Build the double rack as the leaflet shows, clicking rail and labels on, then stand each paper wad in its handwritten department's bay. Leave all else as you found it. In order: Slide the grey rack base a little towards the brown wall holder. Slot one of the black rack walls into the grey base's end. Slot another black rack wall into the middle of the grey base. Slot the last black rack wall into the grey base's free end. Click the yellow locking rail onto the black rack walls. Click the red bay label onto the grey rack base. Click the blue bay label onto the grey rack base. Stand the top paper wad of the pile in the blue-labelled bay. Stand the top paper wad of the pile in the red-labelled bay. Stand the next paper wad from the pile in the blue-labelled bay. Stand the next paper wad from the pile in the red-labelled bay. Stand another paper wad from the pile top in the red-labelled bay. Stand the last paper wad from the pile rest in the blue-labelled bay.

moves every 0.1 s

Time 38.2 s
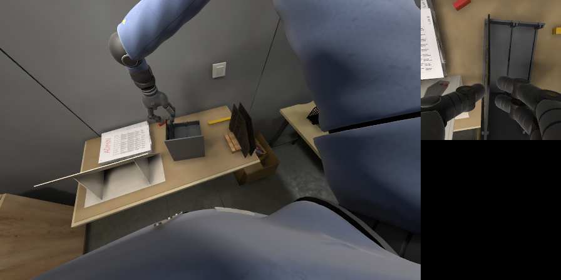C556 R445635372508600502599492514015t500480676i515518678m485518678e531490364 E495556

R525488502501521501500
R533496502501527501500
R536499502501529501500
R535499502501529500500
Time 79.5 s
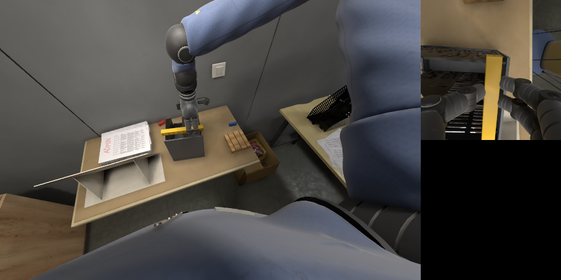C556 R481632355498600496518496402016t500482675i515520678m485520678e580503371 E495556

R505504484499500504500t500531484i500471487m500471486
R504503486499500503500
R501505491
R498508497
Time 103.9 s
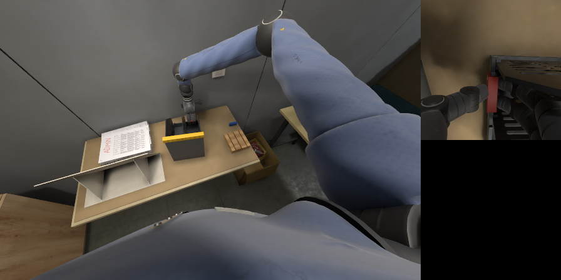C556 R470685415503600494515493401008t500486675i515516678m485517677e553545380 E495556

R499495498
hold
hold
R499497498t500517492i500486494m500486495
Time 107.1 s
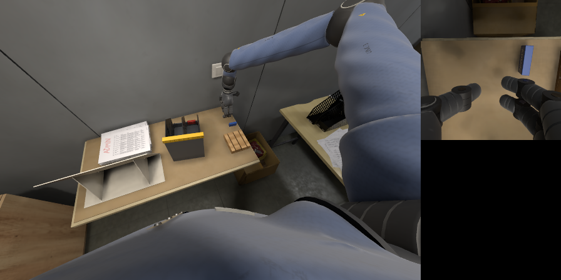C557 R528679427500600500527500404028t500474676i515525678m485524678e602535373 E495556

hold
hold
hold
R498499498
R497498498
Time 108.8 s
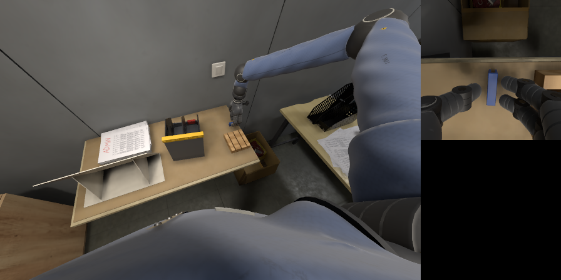C557 R543688415500600500526500404025t500476676i515523678m485523678e619541366 E495556

R498510499t500505500i500495500
R499505498t500505500i500495500m500494500
Rt500504500i500495500m500494500
Rt500504500i500495500m500494500
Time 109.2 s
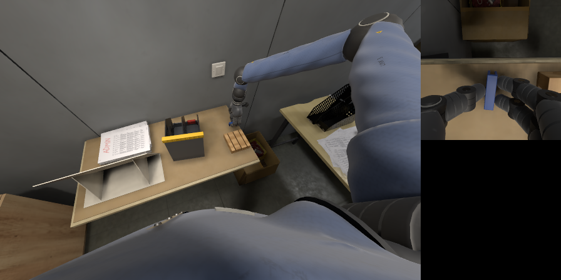C557 R543690415500600500527500404014t500481676i515517678m485516679e619543367 E495556

Rt500504500i500495500m500494500
Rt500501499i500499499m500498499
Rt500513494i500490496m500489495
Rt500526487i500480491m500480490
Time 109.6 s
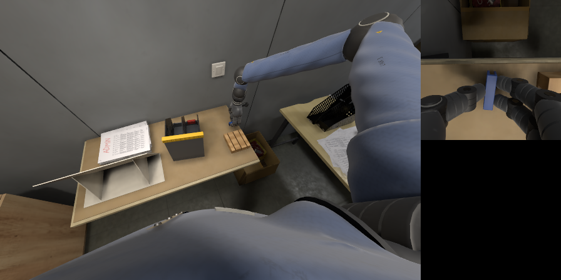C557 R543690415500600500527500404010t500482676i515516678m485514678e619543367 E495556

R499499499t500534481i500473487m500473486
R499497499
R498485499m500473486
R495471499
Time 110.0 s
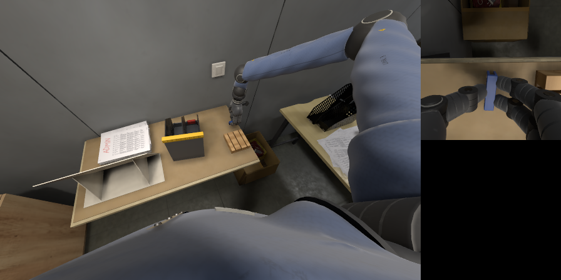C557 R542686415500600500526500404008t500484675i515515678m485514678e619542366 E495556

R483458498
R470450498499501500500e485474505
R460447499
R456450500499501499500
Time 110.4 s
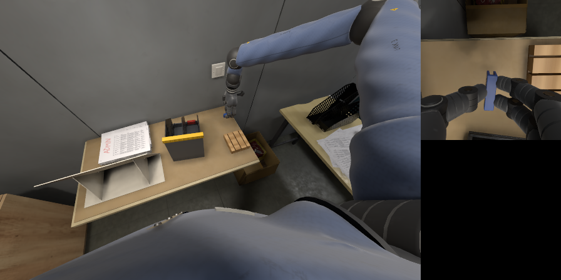C556 R529666415500600500526500403008t500484675i515515678m485514678e614531368 E495556

R450457500499501499500
R445465499499502500500e457485513
R440478499499502500500e452491514
R435489499499501500500
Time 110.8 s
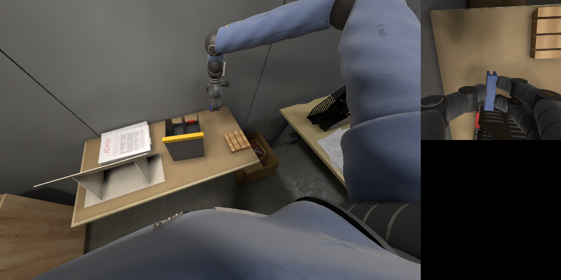C557 R504653415500600499523499403008t500484675i515515678m485514678e597524373 E495556

R433497498499501500500
R435500499500502500500
R435501499e441508509
R435502499500501500500
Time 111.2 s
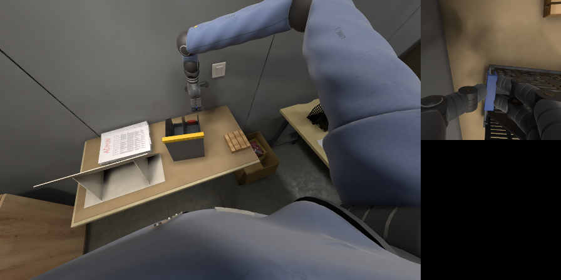C557 R476654415501600497521497402008t500484675i515515678m485514678e571527378 E495556

R434503499500501500500
R437507498500501500500
R450517498500502500500
R465527499
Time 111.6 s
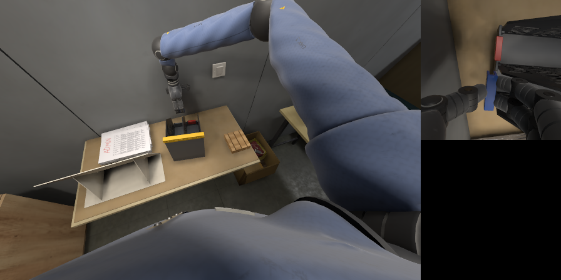C557 R452660415502600496519496402008t500484675i515515678m485514678e546533379 E495556

R479533500500501501500
R490535499e482524499
R497527499501501500500e490517500
R498516499
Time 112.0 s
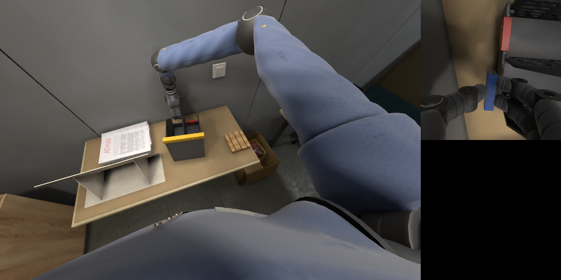C557 R447674415501600496518496402008t500484675i515515678m485514678e537543378 E495556

R500508498
hold
hold
hold
hold
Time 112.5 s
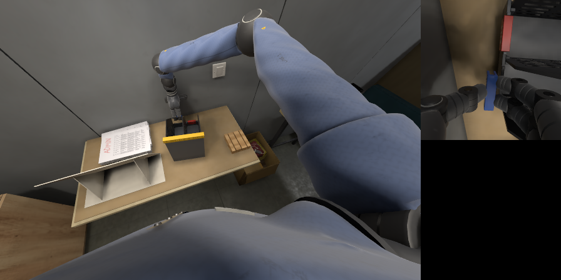C557 R447675415501600496518496402008t500484675i515515678m485514678e537544378 E495556

hold
R500499499t500531483i500473487m500472486
hold
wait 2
R500502490498498503500
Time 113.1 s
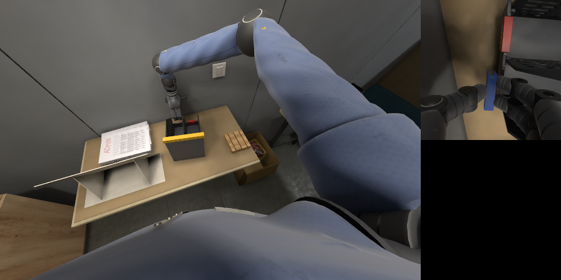C557 R448675415501600496518496402008t500484675i515515678m485513678e537544378 E495556

R501504483496497505500
R502504485497497504500
R501502490498498503500
R499505494
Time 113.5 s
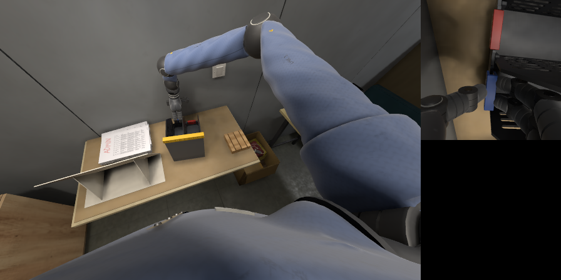C557 R448677410495600492522493403008t500484675i515515678m485513678e544547379 E495556

R499507498
R499505500
R499502501
R500504499
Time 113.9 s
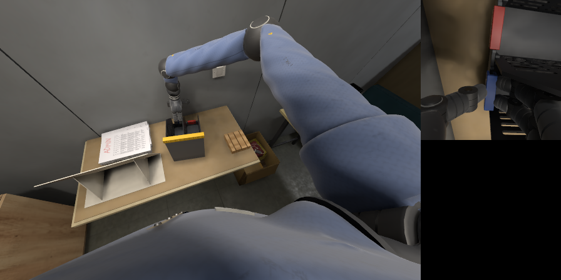C557 R448680410495599491522493403008t500484675i515515678m485513678e544549379 E495556

R500506498
R499508498
R499509498
R500506499
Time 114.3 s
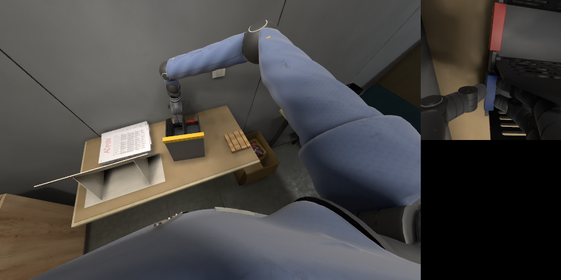C557 R448683410495599491522493403008t500484675i515515678m485513678e543551379 E495556

R501502499
R502500499500500499500
R502500499501500498500
R499501498501500496500
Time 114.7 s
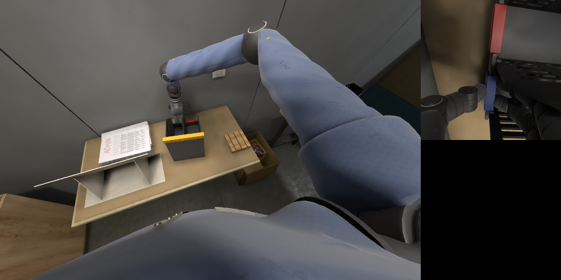C557 R449684410496600492522493403008t500484675i515515678m485513678e543551379 E495556

R497502498501500494500
R497501498
R497501498500500498500
hold
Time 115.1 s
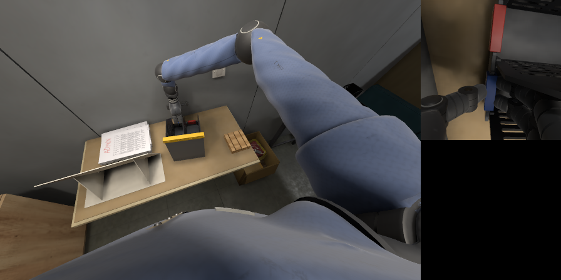C556 R448684410502600492521492403008t500484675i515515678m485513678e537551379 E495556

hold
R499504498
R499508498
R499512498
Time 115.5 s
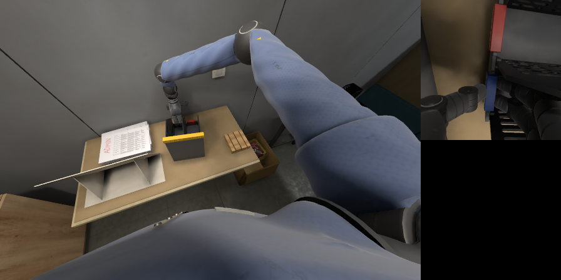C556 R448685410502600492521492403008t500484675i515515677m485514678e536551379 E495556

R499514498
R499514498
hold
hold
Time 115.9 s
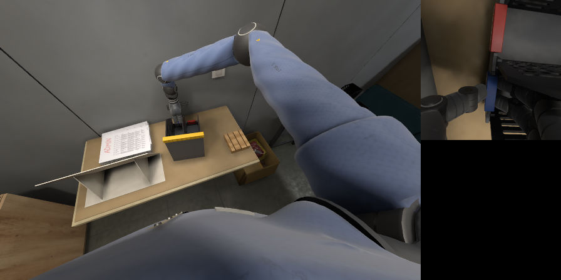C556 R448685411502600492521492403008t500485674i515515677m485514677e535552379 E495556

R499508497
R499503497
R499499497
R499495497
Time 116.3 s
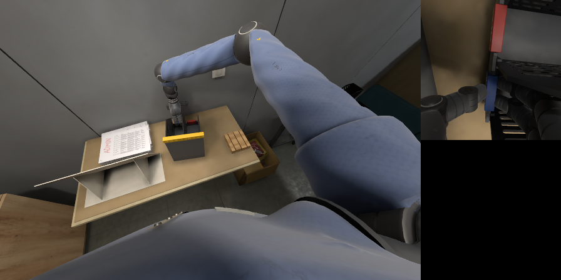C556 R448685410502600492521492403008t500484675i515515677m485514678e536551378 E495556

R499495497
hold
hold
R499497498t500517492i500486494m500486494
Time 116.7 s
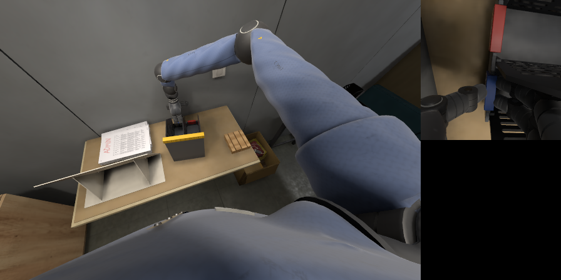C557 R448685409502600492521492403008t500484675i515515678m485514678e537551378 E495556

R499498498t500501500i500501500m500501500
Rt500499500i500502500m500502500
Rt500498500i500503500m500503500
Rt500498499i500503500m500503500
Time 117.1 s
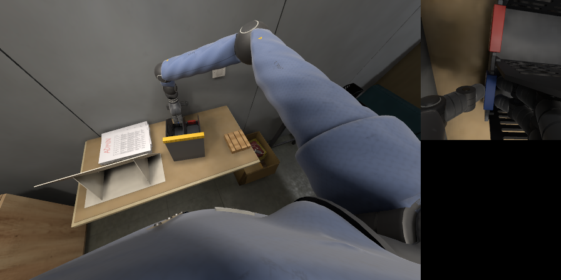C557 R448684410502600492521492403014t500480676i515517678m485516678e537551378 E495556

R499496499t500494500i500507500m500509500
R499485499t500492500i500507500
R499472500t500494501i500504500m500505500
R498458505t500499501e500472500
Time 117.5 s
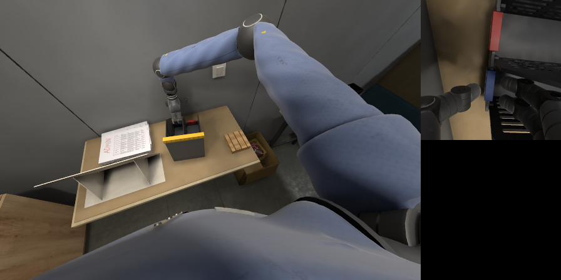C557 R448676410502600492521492403028t500473676i515524678m485524678e538547378 E495556

R499447509
R503441508
R509440505
R516439503
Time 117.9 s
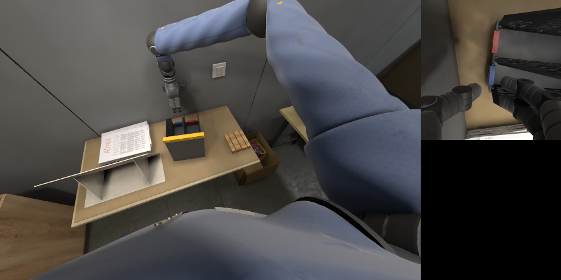C557 R451650414502600493521493403026t500475677i515524678m485524678e543530378 E495556

R523443502e521463496
R535453502e527456493
R546464503e536463493
R554474505e545476494
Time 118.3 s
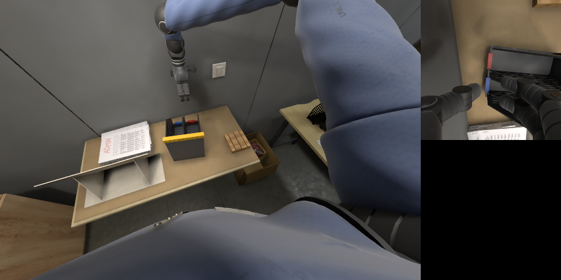C557 R468631416502600493521493403026t500475677i515524678m485524678e557512375 E495556

R558482505
R557485505
R554487505
R541492503
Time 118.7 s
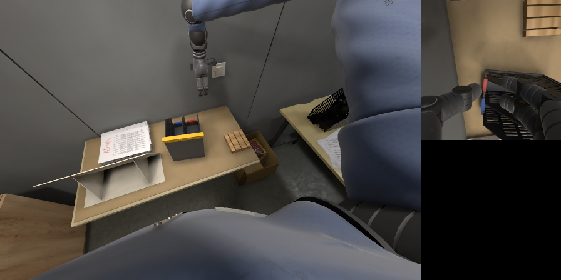C557 R493625418501600493521492403026t500475677i515524678m485524678e579506372 E495556

R528496501
R513498500e508498498
hold
hold
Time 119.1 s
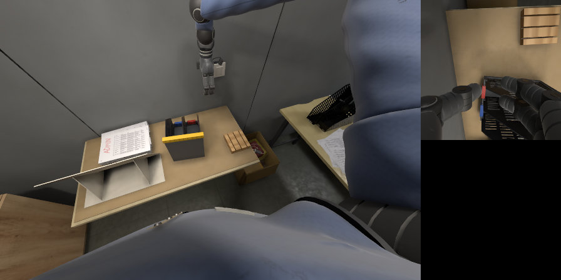C557 R498625419502600492521492403026t500475677i515524678m485524678e585504371 E495556

hold
hold
B499503500
B497507500
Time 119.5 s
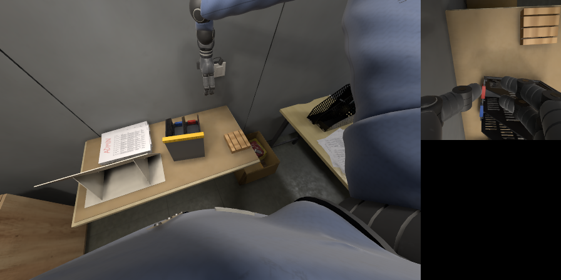C557 R498625419502600492521492403026t500475677i515524678m485524678e584504371 E495556

B494513499
B492519499
B490524499
B487528499
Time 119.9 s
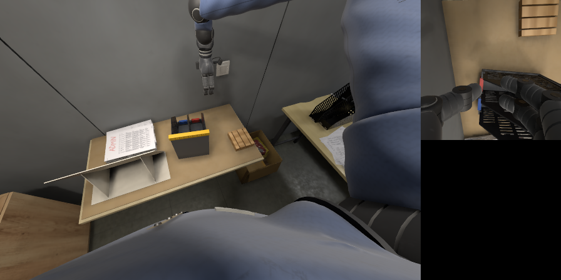C557 R497625418502600492521492403026t500475677i515524678m485524678e585504371 E495556

B485533498
B483538498
B481542498
B480546498
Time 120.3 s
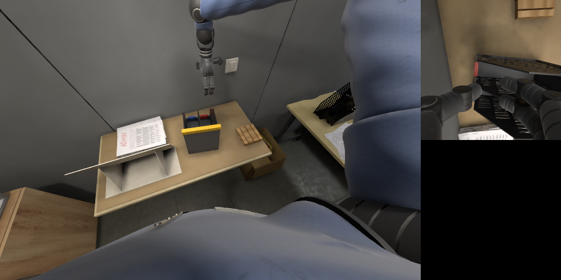C557 R498625418502600492521492403026t500475677i515524678m485524678e586504372 E495556

B478551497
B477553497
R499499498 B475556498
B474559497
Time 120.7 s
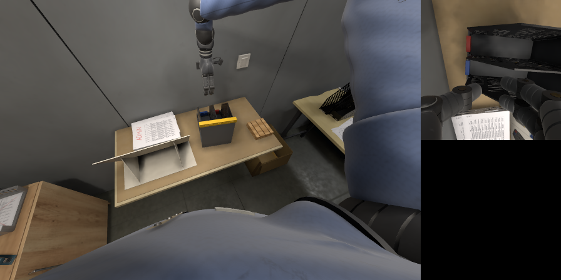C557 R498625418502600492521492403026t500475677i515524678m485524678e587504372 E495556

B473562497
B472564497
B471565497
B471565497
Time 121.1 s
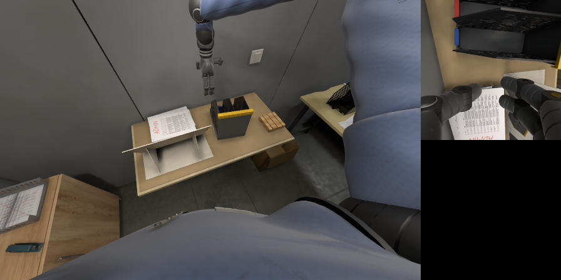C557 R498625419502600492521492403026t500475677i515524678m485524678e588504373 E495556

B471567497
B472565496
B471565496
B471565497
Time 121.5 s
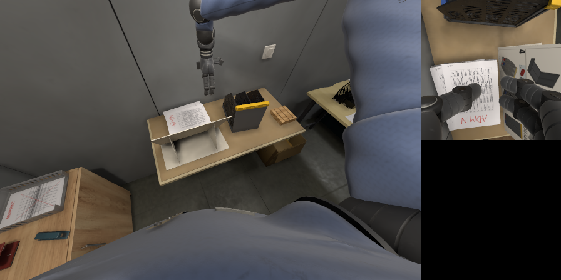C557 R498625419502600492521492403026t500475677i515524678m485524678e588504373 E495556

B472564497
B473561497
B473560497
B475558497
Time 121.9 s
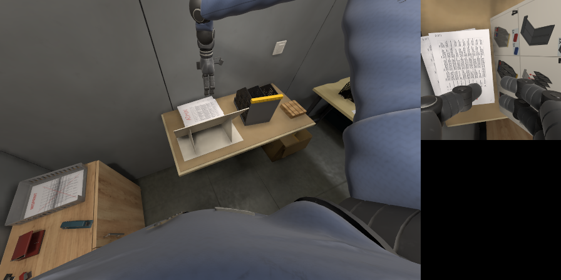C557 R499625419502600492521492403026t500475677i515524678m485524678e588504373 E495556

B476555497
B478551498
B479547498
B481542498
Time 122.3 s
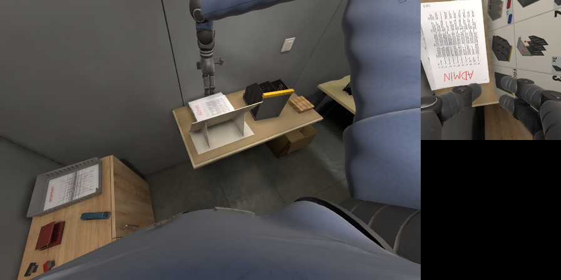C556 R499625419502600492521492403026t500475677i515524678m485524678e588504372 E495556

B483539498
B485535498
B487530498
B489525499
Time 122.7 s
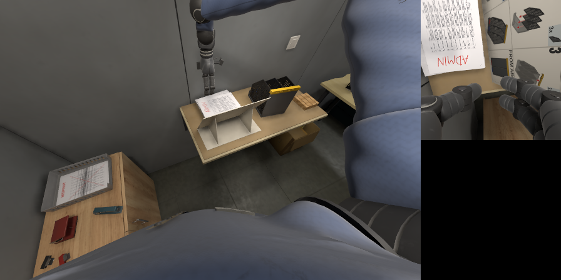C556 R499625419502600492521492403026t500475677i515524678m485524678e587504372 E495556

B491519499
B494513499
B496509500
hold
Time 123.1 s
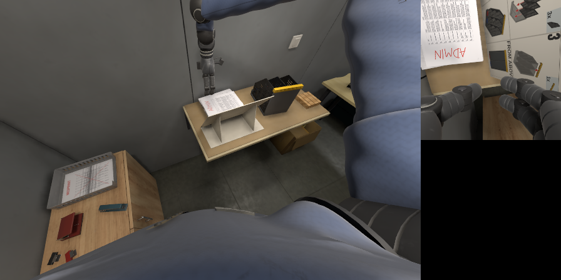C556 R499625419502600492521492403026t500475677i515524678m485524678e586504371 E495556

hold
hold
hold
hold
